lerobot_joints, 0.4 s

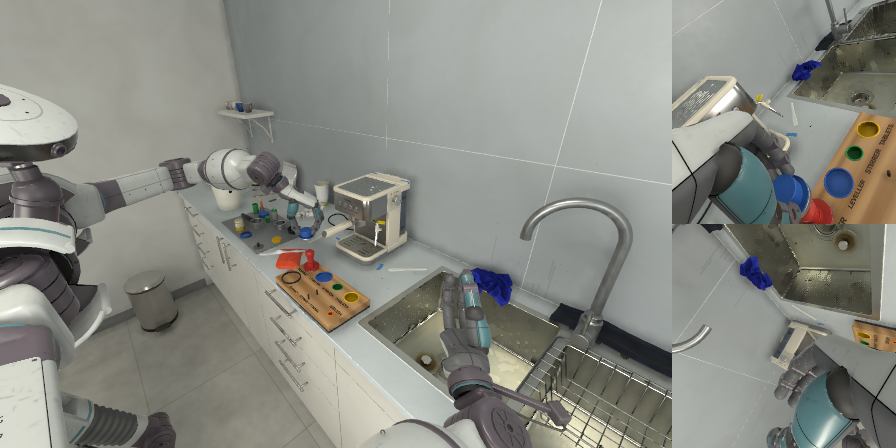R joints 115 91 -111 89 25 54 -117, 682 -590 324, 52 48 70, 47 53 -71, 36, tips 21 30 153, 34 86 155, 9 86 155. L joints 106 38 -79 110 63 -72 45, 712 2 205, -2 1 -100, -88 48 2, 31, tips 22 -31 153, 34 -82 155, 9 -83 154. Torso joints 488. Base. Camera 218 -811 696, 55 71 -45, 77 -63 -5
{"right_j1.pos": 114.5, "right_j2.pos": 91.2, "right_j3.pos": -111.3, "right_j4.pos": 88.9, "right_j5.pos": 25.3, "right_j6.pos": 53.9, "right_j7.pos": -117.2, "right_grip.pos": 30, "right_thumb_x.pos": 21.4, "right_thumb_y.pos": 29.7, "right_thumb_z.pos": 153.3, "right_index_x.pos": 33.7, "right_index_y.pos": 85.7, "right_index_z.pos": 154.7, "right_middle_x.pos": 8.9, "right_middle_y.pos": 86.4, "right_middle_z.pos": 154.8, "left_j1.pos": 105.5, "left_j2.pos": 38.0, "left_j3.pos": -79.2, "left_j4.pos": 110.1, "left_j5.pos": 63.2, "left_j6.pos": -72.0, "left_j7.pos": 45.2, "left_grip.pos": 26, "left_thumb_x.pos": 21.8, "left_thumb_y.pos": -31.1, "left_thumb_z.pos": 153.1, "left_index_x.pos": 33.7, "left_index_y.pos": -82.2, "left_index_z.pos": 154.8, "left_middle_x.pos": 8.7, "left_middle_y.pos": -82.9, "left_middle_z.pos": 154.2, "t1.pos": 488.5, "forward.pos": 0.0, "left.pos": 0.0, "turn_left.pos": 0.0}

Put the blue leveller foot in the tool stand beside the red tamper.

{"right_j1.pos": 114.6, "right_j2.pos": 91.3, "right_j3.pos": -111.2, "right_j4.pos": 89.0, "right_j5.pos": 25.2, "right_j6.pos": 53.9, "right_j7.pos": -117.1, "right_grip.pos": 30, "right_thumb_x.pos": 21.3, "right_thumb_y.pos": 29.6, "right_thumb_z.pos": 153.3, "right_index_x.pos": 33.8, "right_index_y.pos": 85.7, "right_index_z.pos": 154.7, "right_middle_x.pos": 9.0, "right_middle_y.pos": 86.3, "right_middle_z.pos": 154.7, "left_j1.pos": 99.4, "left_j2.pos": 31.4, "left_j3.pos": -83.2, "left_j4.pos": 104.8, "left_j5.pos": 56.4, "left_j6.pos": -64.8, "left_j7.pos": 43.5, "left_grip.pos": 14, "left_thumb_x.pos": 23.4, "left_thumb_y.pos": -47.9, "left_thumb_z.pos": 149.2, "left_index_x.pos": 32.5, "left_index_y.pos": -73.5, "left_index_z.pos": 152.5, "left_middle_x.pos": 8.3, "left_middle_y.pos": -74.4, "left_middle_z.pos": 151.4, "t1.pos": 488.2, "forward.pos": 0.0, "left.pos": 0.0, "turn_left.pos": 0.0}
